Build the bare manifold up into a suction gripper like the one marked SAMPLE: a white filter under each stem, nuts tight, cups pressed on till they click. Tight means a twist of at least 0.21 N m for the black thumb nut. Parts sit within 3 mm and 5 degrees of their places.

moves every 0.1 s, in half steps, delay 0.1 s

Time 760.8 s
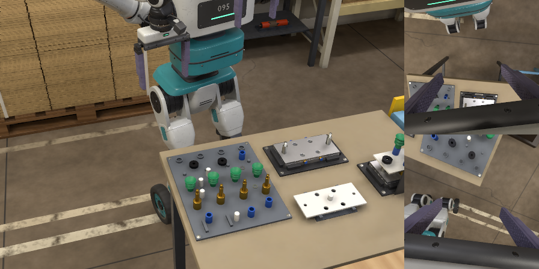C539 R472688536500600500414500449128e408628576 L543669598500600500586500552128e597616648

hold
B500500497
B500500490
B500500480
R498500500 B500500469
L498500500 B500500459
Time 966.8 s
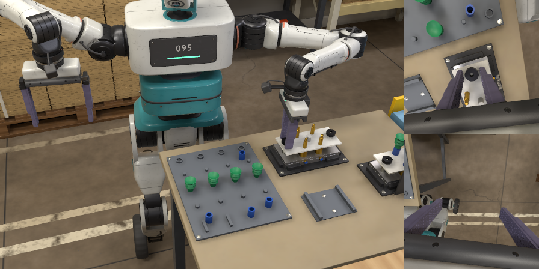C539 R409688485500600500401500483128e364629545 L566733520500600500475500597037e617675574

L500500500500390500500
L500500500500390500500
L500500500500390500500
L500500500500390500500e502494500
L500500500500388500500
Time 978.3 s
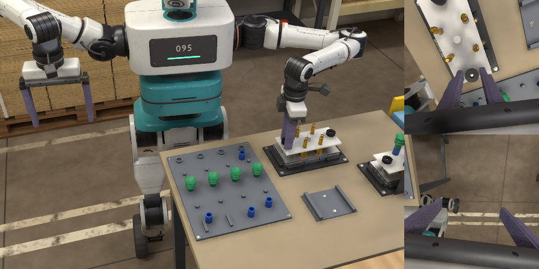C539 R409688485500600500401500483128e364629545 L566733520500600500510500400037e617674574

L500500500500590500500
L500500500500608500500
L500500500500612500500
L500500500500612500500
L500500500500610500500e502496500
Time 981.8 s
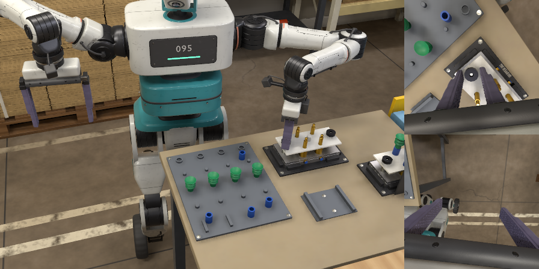C539 R409688485500600500401500483128e364629545 L566733520500600500517500599037e617676574

L500500500500388500500
L500500500500390500500
L500500500500390500500
L500500500500390500500
L500500500500388500500
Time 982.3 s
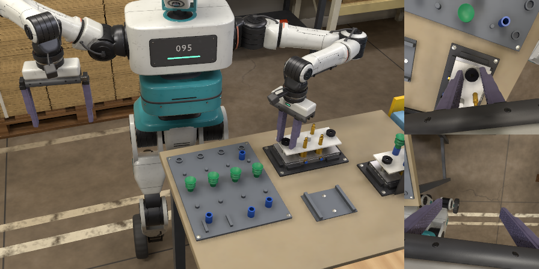C539 R409688485500600500401500483128e364629545 L566733520500600500423500564037e617675573

L500500500500388500500e504494503
L500500500500390500500
L500500500498390500500
L500500500500390500500
L500500500500388500500
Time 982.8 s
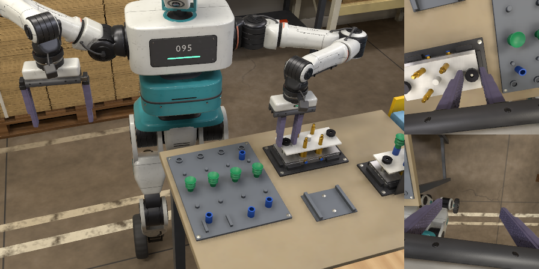C539 R409688485500600500401500483128e364629545 L566734520500600500406500465037e617675574

L500500500500388500500
L500500500500390500500e500494498
L500500500500390500500
L500500500500398500482
L500500500500438500500
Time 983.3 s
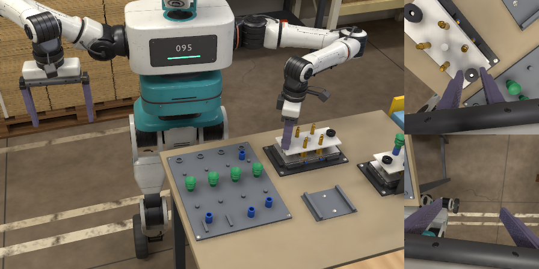C539 R409688485500600500401500483128e364629545 L566734520500600500483500401037e617674574

L500500500500482500500
hold
hold
hold
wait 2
L500500500500548500500
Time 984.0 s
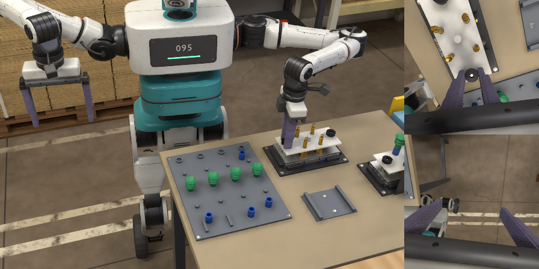C539 R409688485500600500401500483128e364629545 L566733520500600500510500400029e617675574

L500500500500594500500
L500500500500610500500
L500500500500610500500e500496498
L500500500500610500500
L500500500500610500500
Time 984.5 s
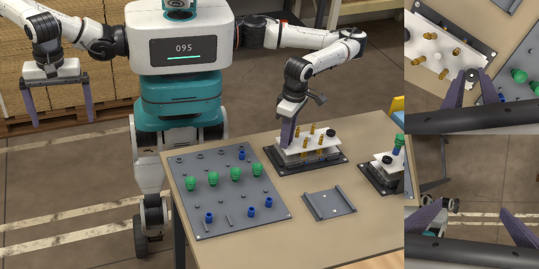C539 R409688485500600500401500483128e364629545 L566734520500600500438500421029e617675574

L500500502500612500500
L500500502500612500500
L502500502500610500500
L502500502500610500500e500498500
L502500502500612500500
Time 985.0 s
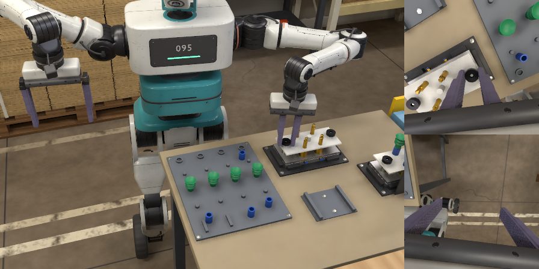C539 R409688485500600500401500483128e364629545 L566734520500600500401500514029e617676574

L502500502500612500500
L502500500500610500500
L502500500500610500500e502496500
L502500500500612500500
L502500500498610500500
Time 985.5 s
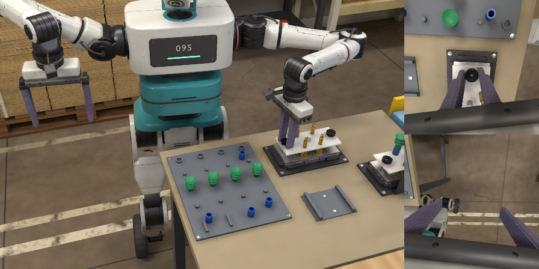C539 R409688485500600500401500483128e364629545 L566734520500600500471500596030e617675574

L500500500500582500500
L500500500500552500500
L500500500500500500500
hold
hold
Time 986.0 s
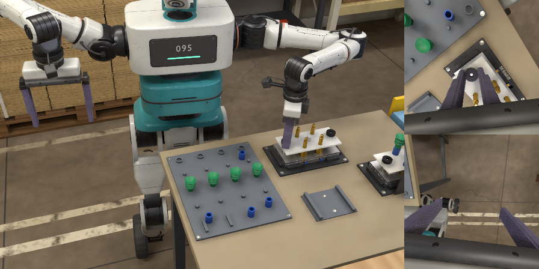C539 R409688485500600500401500483128e364629545 L566734520500600500515500599028e617676574

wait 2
L500500500500500500500
L500500500500512500500
L500500500500524500500
L500500500500530500500
L500500500500526500500
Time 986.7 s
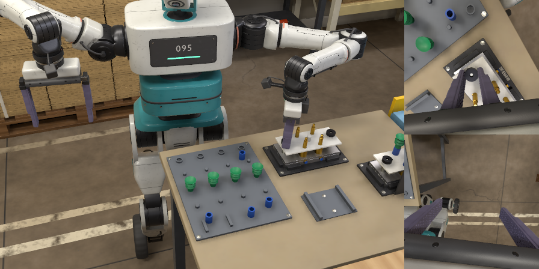C539 R409688485500600500401500483128e364629545 L566734520500600500521500598028e617676574

hold
L500500500500508500500
hold
hold
L500500500500504500513
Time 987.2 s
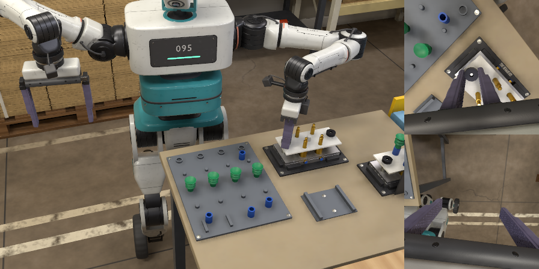C539 R409688485500600500401500483128e364629545 L566734520500600500531500595028e617676574

hold
hold
hold
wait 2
L500498500
L500488500
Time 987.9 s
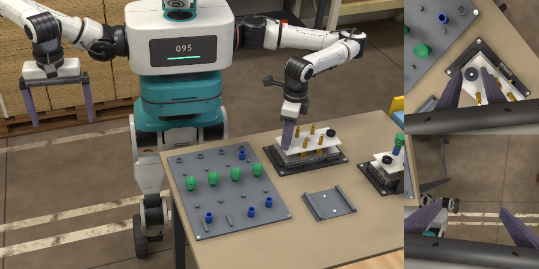C539 R409688485500600500401500483128e364629545 L566734520500600500533500595041e617676574

L496476499
L482468498
L464470499500500500496
L439492498
L421516498500500500493
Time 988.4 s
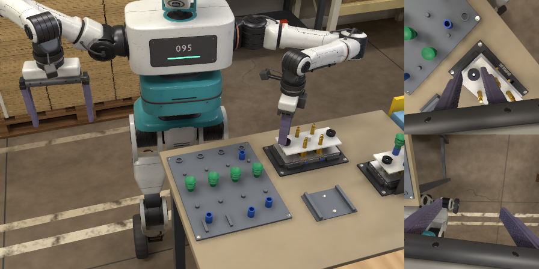C539 R409688485500600500401500483128e364629545 L560727519500600500533500595041e615675566

L413528497e467504420
L413532497e461504421
L421532498
L433532499
L453528499
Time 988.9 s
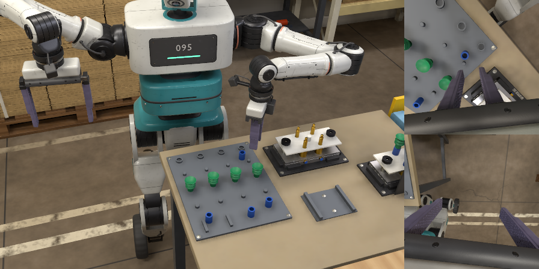C539 R409688485500600500401500483128e364628545 L540734519500600500533500594034e607676549

L472522498500500500497
L488512500500500500497
L496502501500500502497
L500500500500500502497
hold
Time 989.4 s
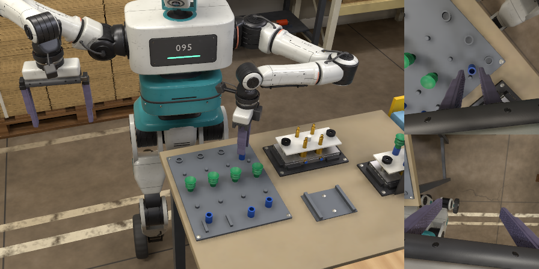C539 R409688485500600500401500483128e364628545 L532739519500600500533500595031e603679543

hold
hold
L500510500
L498522502
L498530500
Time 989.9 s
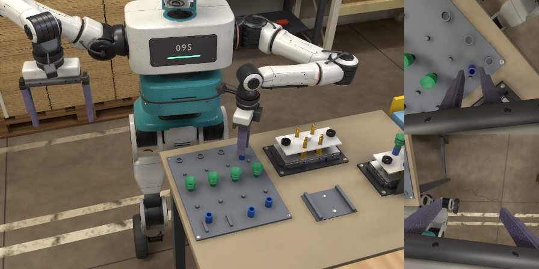C539 R409688485500600500401500483128e364628545 L532741519500600500533500595031e603680543

L500530500
L500522500
L500512500
L500506500
L500502500
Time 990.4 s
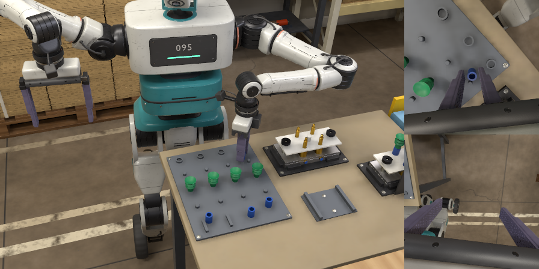C539 R409688485500600500401500483128e364628545 L532746519500600500533500595031e603683544

hold
L500498500500500500469
hold
L500500500
hold
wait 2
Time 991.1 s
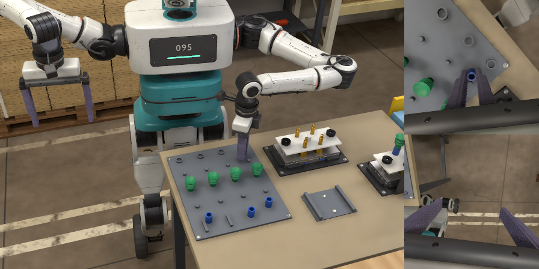C539 R409688485500600500401500483128e364628545 L532746519500600500533500595019e603683544

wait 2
L504484501
L508468502
L521458506
L535458511500498500500
L541464510500484500500
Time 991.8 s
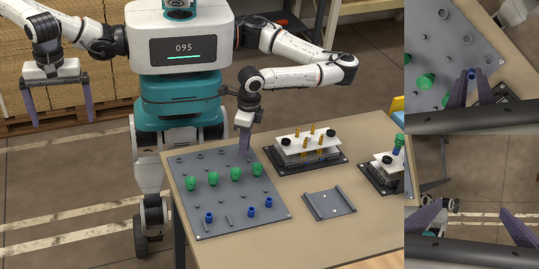C539 R409688485500600500401500483128e364628545 L535739520500600500532500595019e606679548

L543472511502470500500
L556468515502466498500
L573462521500464498500
L585458523500464500500
L587458523500464500500
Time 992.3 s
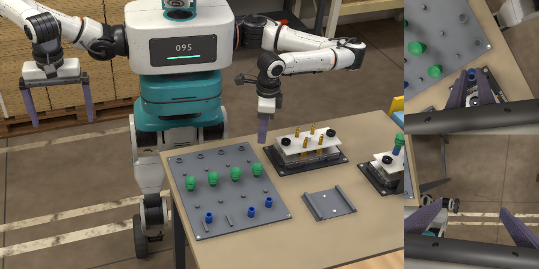C539 R409688485500600500401500483128e364628545 L549731523500600500508500600019e613675561

L587458523500462498500
L587456522500462498500
L585458523502464498500
L579462522502466498500
L566472517500466498500
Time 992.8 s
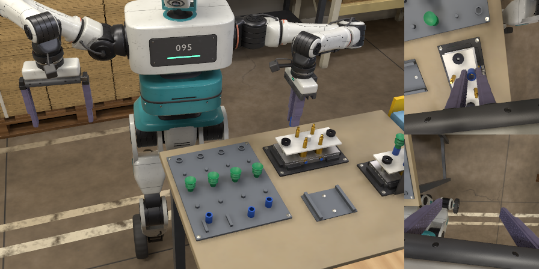C539 R409688485500600500401500483128e364628545 L573719530499600500473500596019e619672586

L550484514500466498500
L543500511500478498500
L541516510500492500500
L527528507500498500500
L514532503
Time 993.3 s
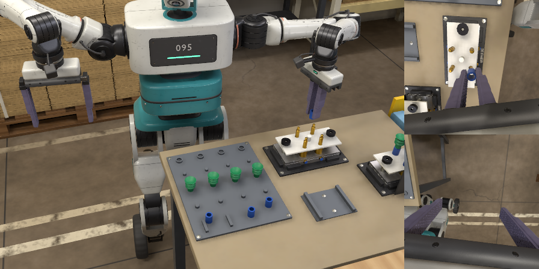C539 R409688485500600500401500483128e364628545 L587717534500600500452500588019e618672599

L504522501
hold
hold
hold
L498502500
L498506498
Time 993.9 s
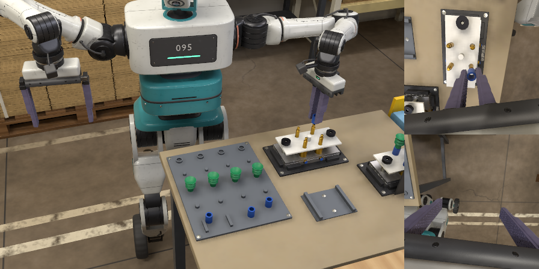C539 R409688485500600500401500483128e364628545 L589721534500600500452500587019e618672601

L498510498
L500512500
L500510500
L500510500
L500510500
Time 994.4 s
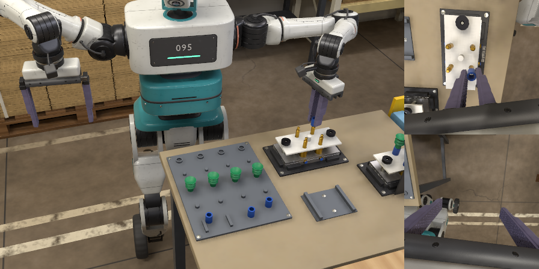C539 R409688485500600500401500483128e364628545 L589724534500600500452500588019e618672601

L500510500
L500510500
L500510500
L500510500
L500510500
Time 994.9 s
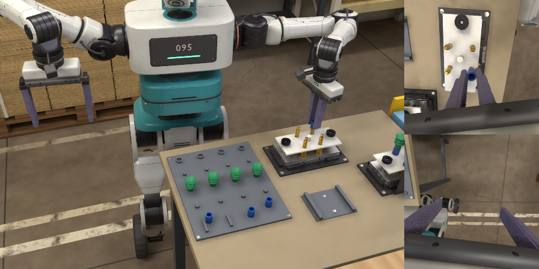C539 R409688485500600500401500483128e364628545 L589726534500600500452500588019e618672602

L500510500
L500512500
L500512500
L500510500e502506500
L500510500e502506500
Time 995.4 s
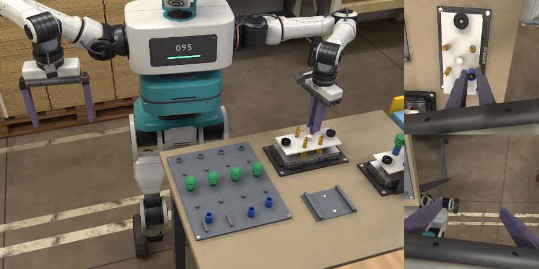C539 R409688485500600500401500483128e364628545 L589729534500600500452500587019e618672603

L500510500e500504500
L500510500
L500510500
L500508500
hold
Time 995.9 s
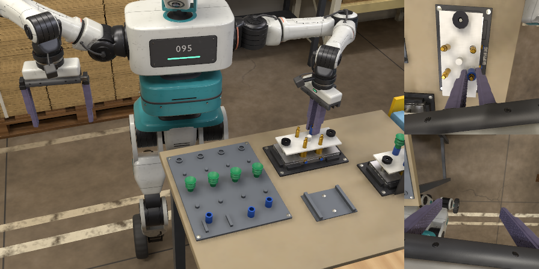C539 R409688485500600500401500483128e364629545 L589732534500600500452500587019e617673603

hold
L500500500
hold
hold
hold
L500500500500500500512
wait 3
L500496500
